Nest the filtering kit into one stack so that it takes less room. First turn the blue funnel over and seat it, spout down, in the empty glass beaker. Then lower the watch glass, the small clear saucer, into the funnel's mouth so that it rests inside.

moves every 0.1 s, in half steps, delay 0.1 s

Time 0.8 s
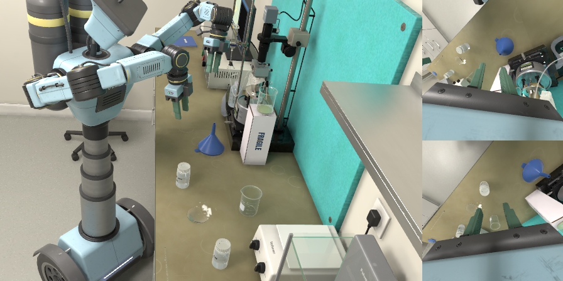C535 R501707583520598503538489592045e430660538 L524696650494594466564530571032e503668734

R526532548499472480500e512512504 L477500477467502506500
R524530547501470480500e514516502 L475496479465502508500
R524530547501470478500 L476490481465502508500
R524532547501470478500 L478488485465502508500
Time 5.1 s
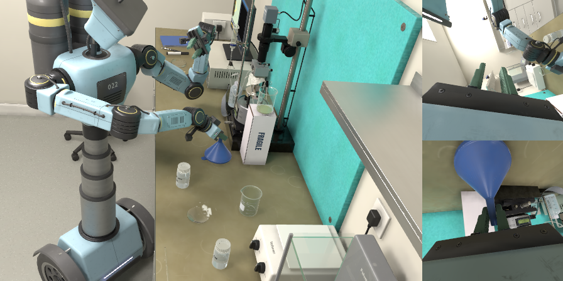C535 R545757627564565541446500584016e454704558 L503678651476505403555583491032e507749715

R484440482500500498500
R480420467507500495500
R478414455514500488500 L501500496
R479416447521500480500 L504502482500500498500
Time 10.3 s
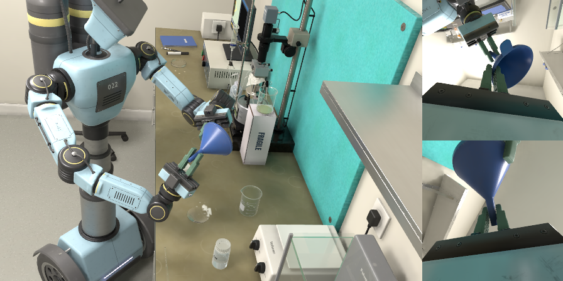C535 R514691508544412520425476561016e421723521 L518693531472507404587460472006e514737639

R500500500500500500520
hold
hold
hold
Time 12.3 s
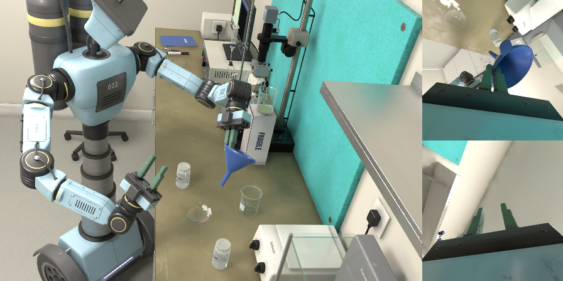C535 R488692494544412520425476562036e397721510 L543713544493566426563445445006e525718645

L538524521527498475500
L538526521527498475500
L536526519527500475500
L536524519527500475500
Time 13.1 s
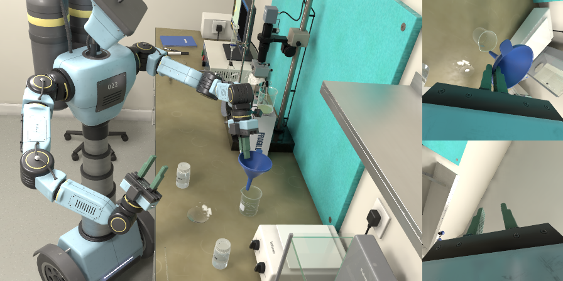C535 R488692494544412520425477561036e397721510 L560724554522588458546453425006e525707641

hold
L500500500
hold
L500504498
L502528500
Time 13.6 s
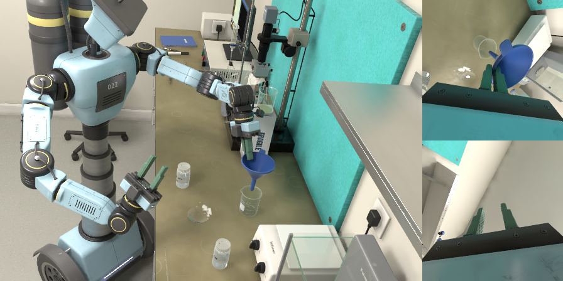C535 R488692494544412520425477561036e397721510 L562726555525588461544453423006e525706641

L503556504
L503574504502500500500
L504576502
L502570502
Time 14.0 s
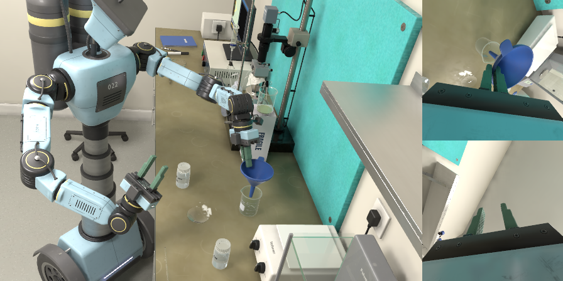C535 R488692494544412520425477562036e397721510 L562736555525589461544454423006e525712643

L500558502
L500542502
L498530500
L500514500
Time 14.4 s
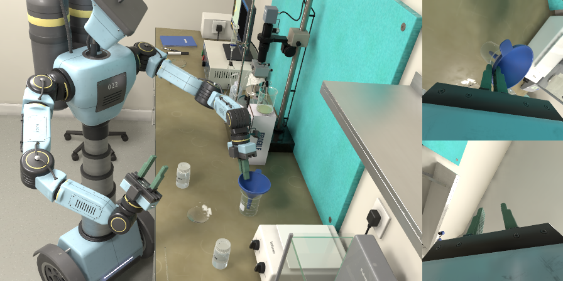C535 R488692494544412520425477561036e397721510 L563749555525589462544454423006e525719645

L500506500500500502500
L500506500
hold
L500500500500500500500
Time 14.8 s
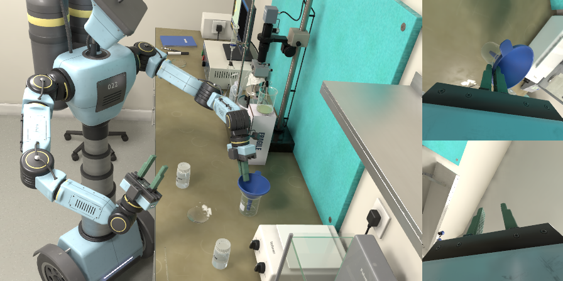C535 R488692494544412520425477562036e397721510 L563750555525588460544453423006e525720646

hold
L500500498
hold
L500500500500500500514
hold
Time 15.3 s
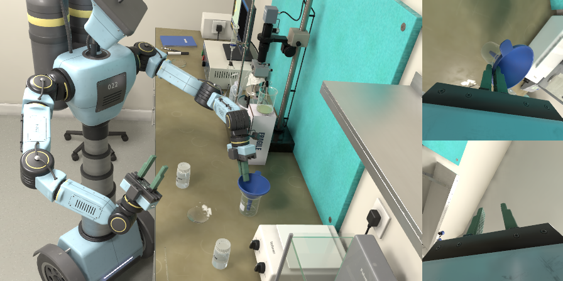C535 R488692494544412520425477562036e397721510 L563750555525588460544453423006e525720646

hold
hold
hold
hold
L491478509502500500500
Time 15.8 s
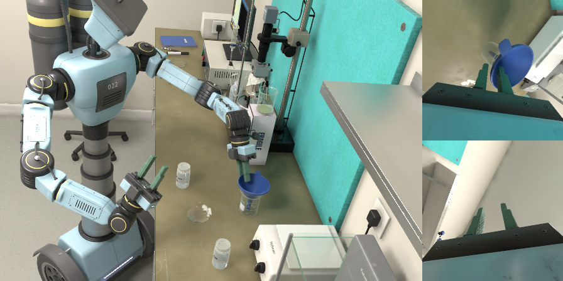C535 R488692494544412520425477561036e397721510 L563750555525588460544453423020e525720646

L478454517502498502500
R500500500 L458442511501492510500
L442448499500486518540
L434468481497482522540
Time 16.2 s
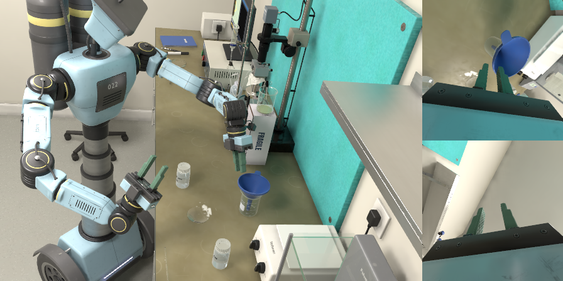C535 R488692494544412520425477562036e397721510 L556741557522590462550456425020e526718647

L435492469497480526540
L439508460498478528540
L441516456498478528540
L443524454496478528540
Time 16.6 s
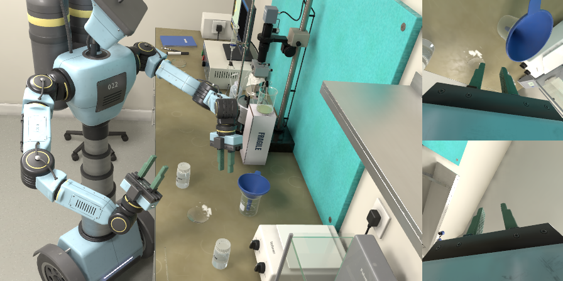C535 R488692494544412520425477561036e397721510 L542739550511592462569466436041e523718640

L447528455496478528540
L451532457497478526537
L455538458497478526500
L459548460496478528500
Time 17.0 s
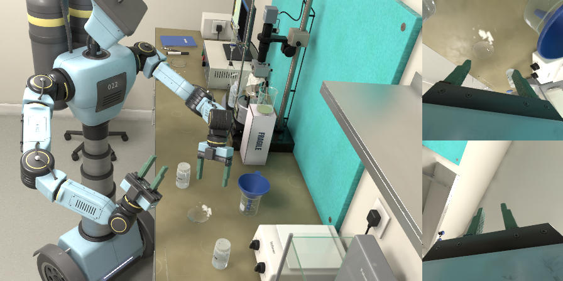C535 R488692494544412520425477562036e397721510 L530746540498592460584480450098e516721632

L466554467497478526500
L475560475499480524500
L482564480497482522500
L492560487498488516500
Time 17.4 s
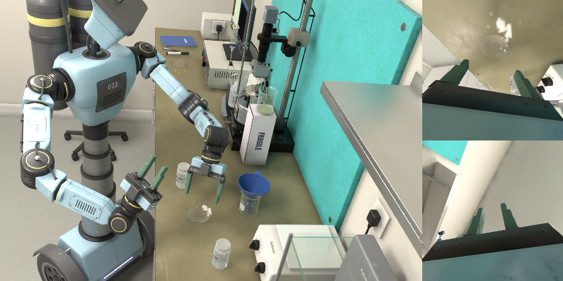C535 R488692494544412520425477562036e397721510 L524758533487590457593496464099e510726627

L499554494499494508500
L502530496
L502510500
hold
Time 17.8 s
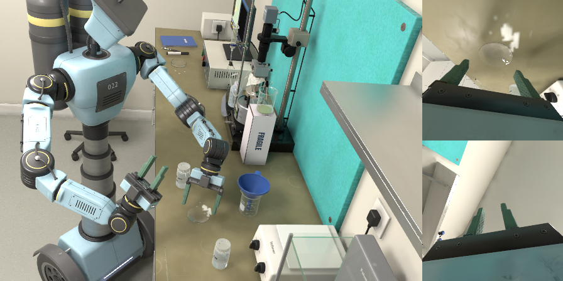C535 R488692494544412520425477562036e397721510 L523768532484588456595501468099e507730626

hold
L500520498500500498500
L501538496498500498496
L500540498
L500528500500498498500
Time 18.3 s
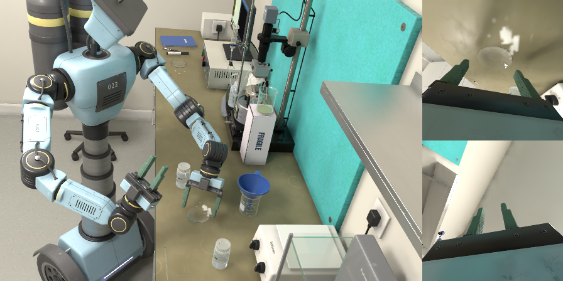C535 R488692494544412520425477562036e397721510 L524772531485588455595500468098e507732626

L500514500
hold
L500502500
L500500500500500500477
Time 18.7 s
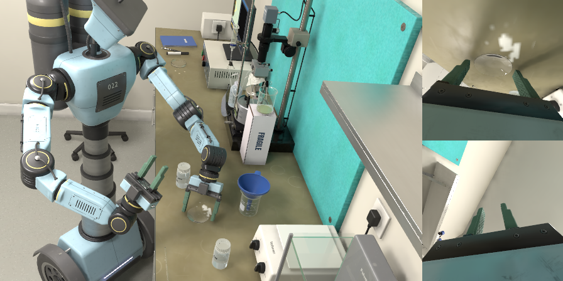C535 R488692494544412520425477561036e397721510 L524776531486588455595499469095e506734626

L500500500
hold
hold
hold
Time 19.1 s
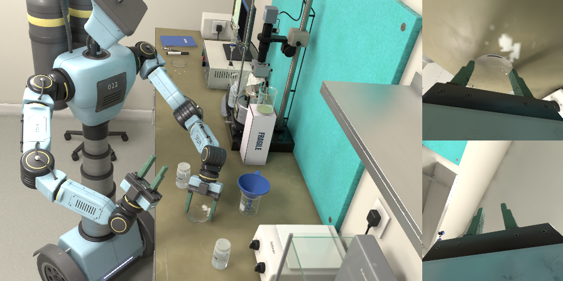C535 R488692494544412520425477562036e397721510 L524776531486588455595499469076e506734626

hold
L502468500
L502434500
L508410501500492500500
L514402502500482500500e524460503
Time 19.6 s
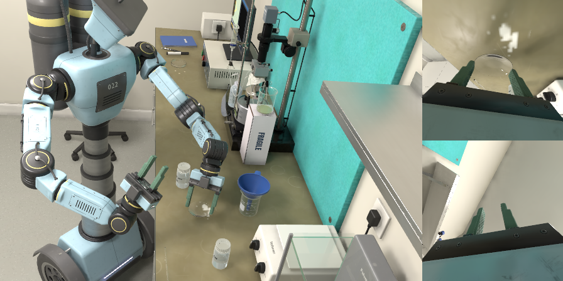C535 R488692494544412520425477561036e397721510 L524766531487588455595499470076e507731626

L522400503500472500500
L529408506500466502500
L541418509500464502500
L555428515500464500500
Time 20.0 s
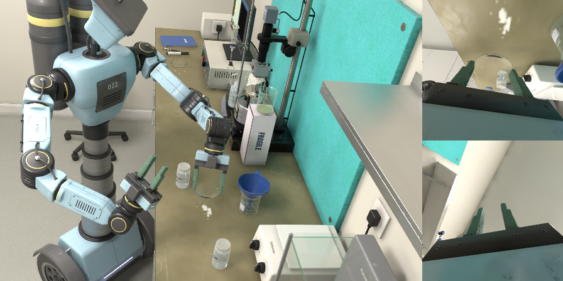C535 R488692494544412520425477561036e397722510 L530745533497588453600500492076e512723627

L572450519502464500500
L586474523502462500500
L593492526500462500500
L593502526500464500500
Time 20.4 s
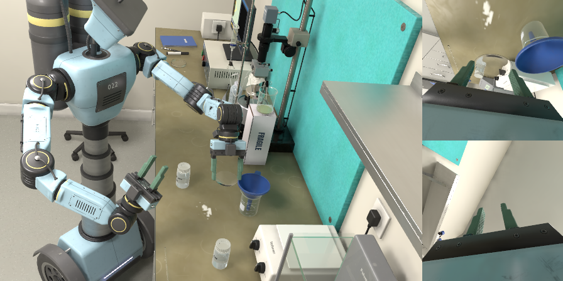C535 R488692494544412520425477561036e397722510 L546736537510588454598500521076e515715627

L589508526500468500500
L580510522500472498500
L564512518500484498500
L549510514500494500500
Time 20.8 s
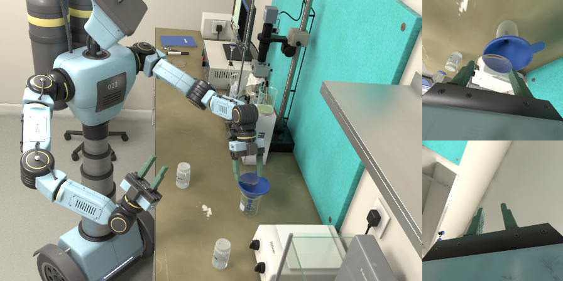C535 R488692494544412520425477562036e397722510 L565737543520588458590500543076e516710628

L525508507
L508502501
hold
hold
L502518502498500500500
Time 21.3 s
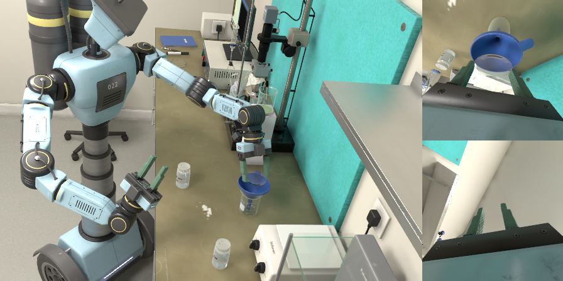C535 R488692494544412520425477562036e397722510 L570738545520588458590500544076e516707627

L503534504494500499500
L503534504
L502522500
L498512498
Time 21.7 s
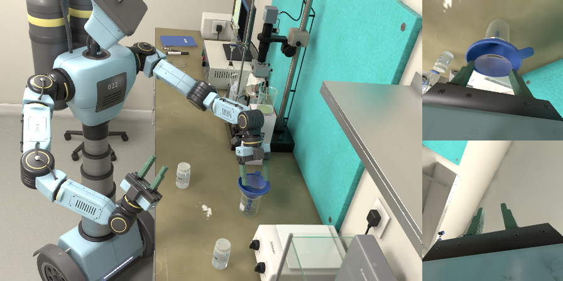C535 R488692494544412520425477562036e397722510 L570744545520587455590501544076e517713630

hold
hold
hold
L500500500500500500510
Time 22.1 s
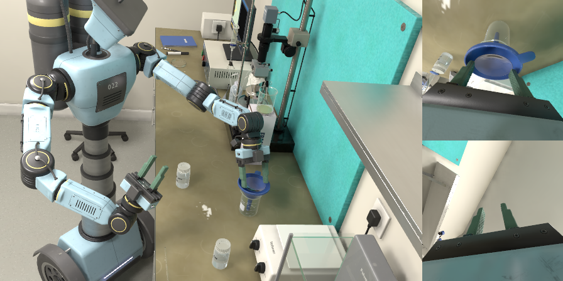C535 R488692494544412520425477562036e397722510 L570745545520587455590501544076e517713630

L500500500500500500505
hold
hold
L500500500500500500496
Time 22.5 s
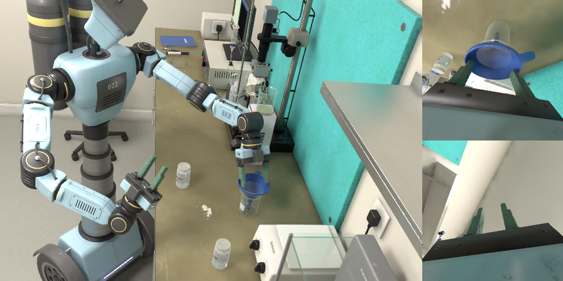C535 R488692494544412520425477561036e397722510 L570745545520587455590501544081e517713630

hold
L500496500
L499474504
L497448508
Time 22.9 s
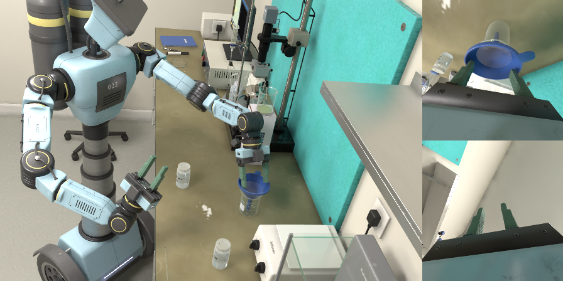C535 R488692494544412520425477561036e397722510 L570745545520587455590501544077e517713630

L494428513
L491420521500500500523
L490420527
L488426527
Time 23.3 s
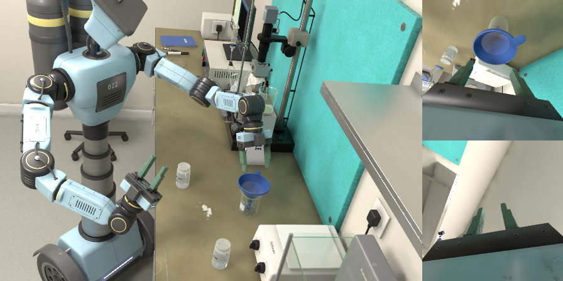C535 R488692494544412520425477561036e397722510 L568729549521587455590501544088e519709632

L489436525e516472518
L491450521e514474516
L496472514e507486507
L498492504e500498498
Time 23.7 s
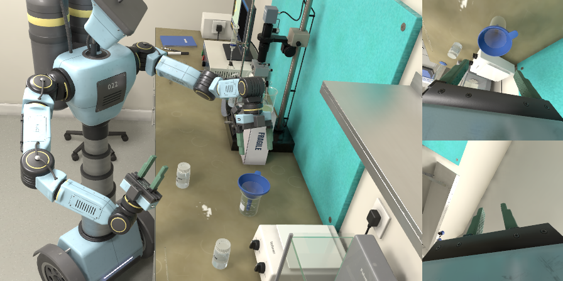C535 R488692494544412520425477562036e397721510 L566716554521587455590501544100e523704636

hold
hold
hold
hold
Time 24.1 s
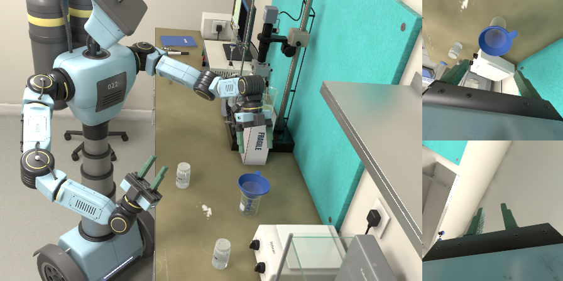C535 R488692494544412520425477562036e397721510 L566715554520587455590501544100e523704636

hold
hold
hold
hold
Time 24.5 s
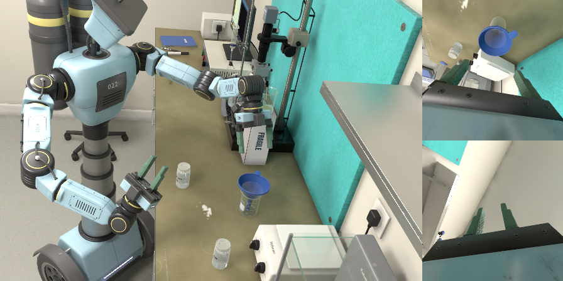C535 R488692494544412520425477561036e397721510 L566715554520587455590501544100e523704636

hold
